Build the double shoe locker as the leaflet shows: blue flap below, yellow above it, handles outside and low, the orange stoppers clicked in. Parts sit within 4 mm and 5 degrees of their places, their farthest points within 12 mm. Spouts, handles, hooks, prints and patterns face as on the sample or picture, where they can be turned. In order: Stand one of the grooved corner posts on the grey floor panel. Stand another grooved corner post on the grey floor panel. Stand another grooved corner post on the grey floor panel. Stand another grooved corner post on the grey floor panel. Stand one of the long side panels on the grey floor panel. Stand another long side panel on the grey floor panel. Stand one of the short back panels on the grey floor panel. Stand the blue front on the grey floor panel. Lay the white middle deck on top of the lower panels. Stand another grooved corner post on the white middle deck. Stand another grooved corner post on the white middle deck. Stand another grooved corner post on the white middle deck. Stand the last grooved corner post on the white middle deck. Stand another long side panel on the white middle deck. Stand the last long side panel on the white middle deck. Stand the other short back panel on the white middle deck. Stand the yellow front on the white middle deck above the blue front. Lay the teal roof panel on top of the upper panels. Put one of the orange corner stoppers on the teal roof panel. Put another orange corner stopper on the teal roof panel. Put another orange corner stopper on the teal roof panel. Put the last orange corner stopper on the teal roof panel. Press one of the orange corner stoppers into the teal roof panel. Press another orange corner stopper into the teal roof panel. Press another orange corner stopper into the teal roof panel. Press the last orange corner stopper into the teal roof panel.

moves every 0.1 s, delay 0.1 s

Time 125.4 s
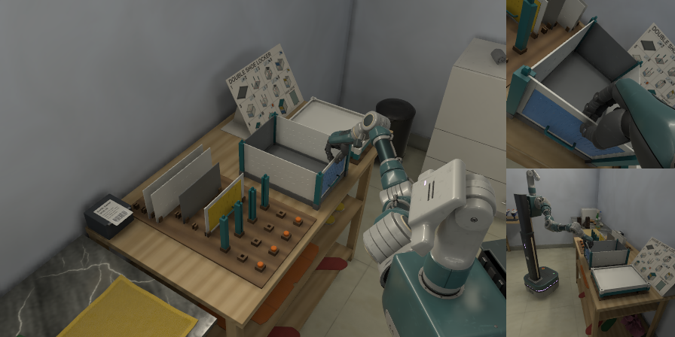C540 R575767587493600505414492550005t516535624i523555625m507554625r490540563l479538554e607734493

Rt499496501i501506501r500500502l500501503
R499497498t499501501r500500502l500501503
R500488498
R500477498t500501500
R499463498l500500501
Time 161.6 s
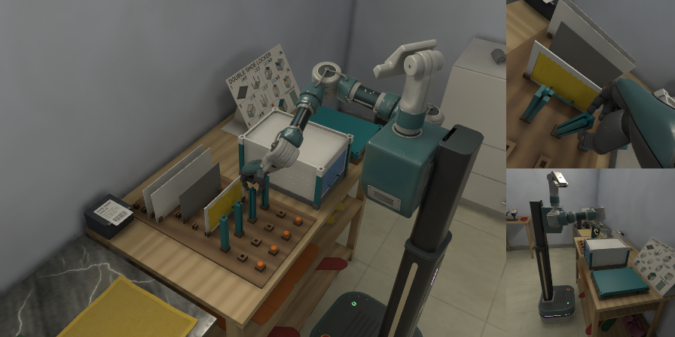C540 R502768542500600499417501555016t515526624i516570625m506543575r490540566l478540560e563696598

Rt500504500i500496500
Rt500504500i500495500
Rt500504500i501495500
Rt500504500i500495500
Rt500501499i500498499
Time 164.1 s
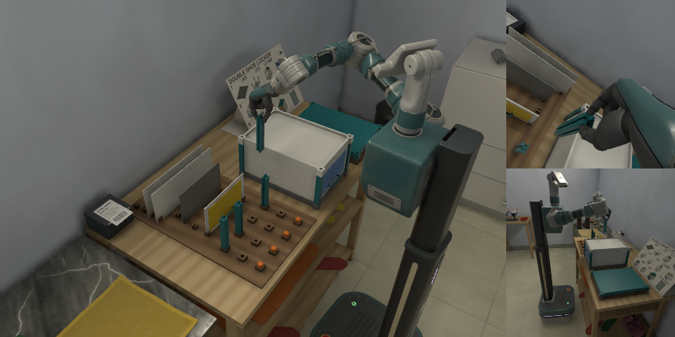C540 R508718578500600499417500555006t515533624i516562625m507545563r490542556l478542551e592679620

R510493553e532508517
R510493553e531508515
R511493553
R511493553
R511493553
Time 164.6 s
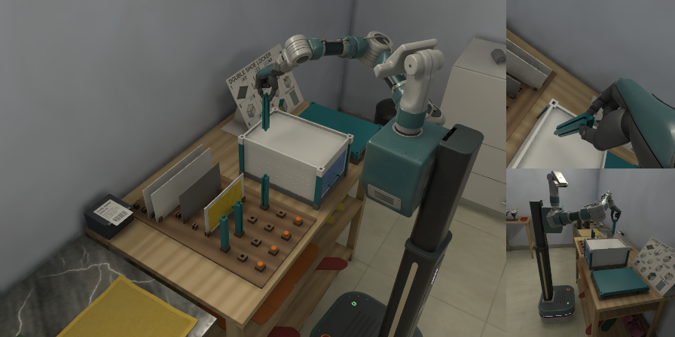C540 R513714607500600499417500555006t515533624i516562625m507545563r490543556l478542551e609683629

R510493553
R510493553
R511493553e517504504
R511494552e513503503
R511496552e510502502
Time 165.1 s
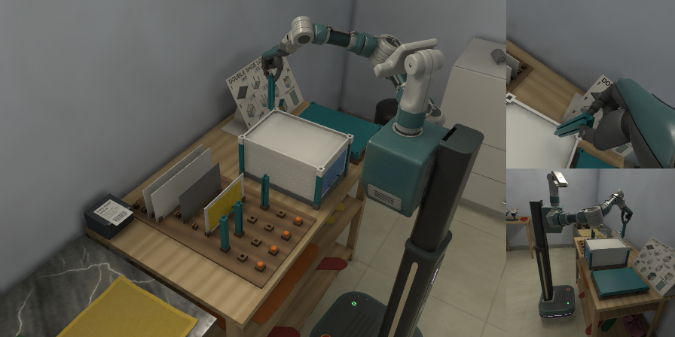C540 R518711635500600499417500555006t515533624i516562625m507545563r490543556l478542551e619687632

R508506543
R506518530t503514496
R503524515
R501520505
R501512499
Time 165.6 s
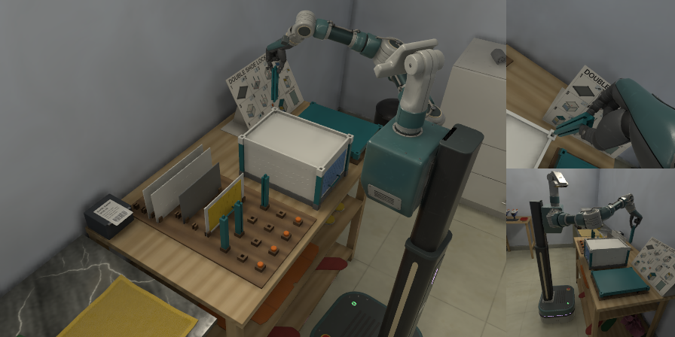C540 R522717655500600500417500556006t516533624i516562625m507545563r490543556l478542551e623691634

hold
Rt501513496
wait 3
R500499498
R500499497
hold
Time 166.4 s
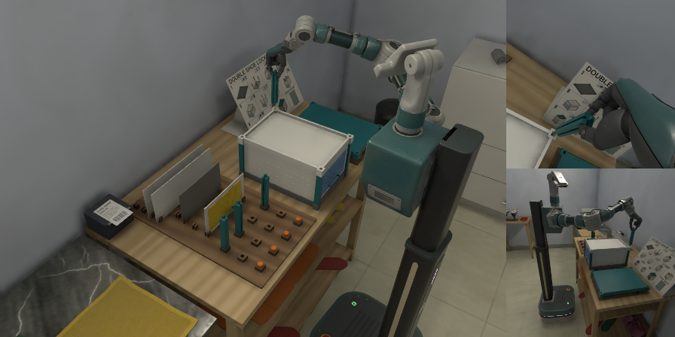C540 R522720655500600500417500556006t516533624i516562625m507545563r490543556l478542551e624692634

hold
hold
R501502496500498499500
R502505494500497499500
R502506495t500513496
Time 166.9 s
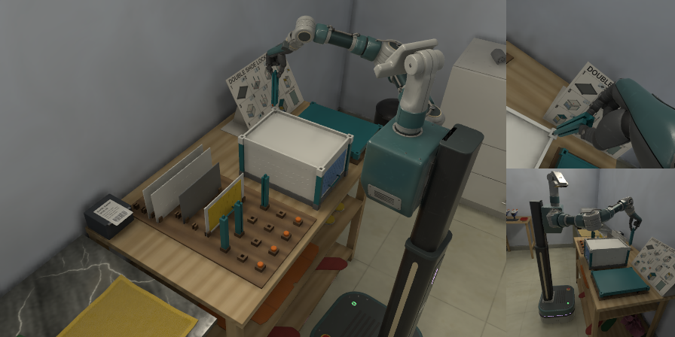C540 R522721655500600500416500554006t516533624i516562625m507545563r490543556l478542551e624692634

R502505497501499500500
R501504498
R500505498
R500506499
R500506499
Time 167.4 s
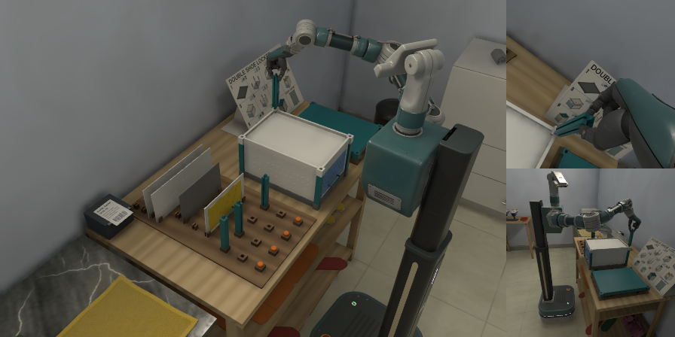C540 R523723654501600501415500553006t516533624i516563625m507545563r490543556l478542551e625694634

R501504498
hold
hold
hold
R500505499499502500500t501517494i502483494
R500508499499504499500t503529487i505471487m500500501r500499501l500500501
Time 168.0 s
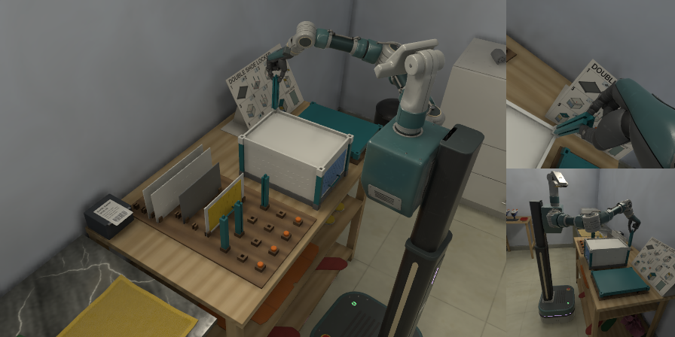C540 R523724654500600501415500553006t516533624i516562625m507545563r490543556l478542551e626694634

R501510499t505539479i508462479
R501512498i508462478r499500500
R501514498i508461478r500501499
R501515498m500500499l500500499
R502513499
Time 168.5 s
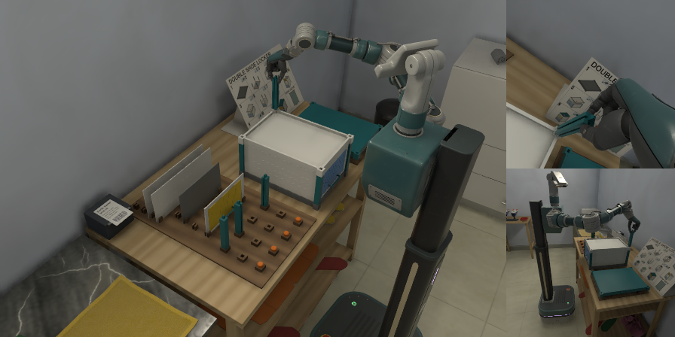C540 R523726654500600500417500556004t515535623i516563625m507545564r490543557l478542552e625695635

R502511499
hold
hold
R501505498t503520492i504478492
R501500498t500501500i500499500
R501499498t500499500i500501500
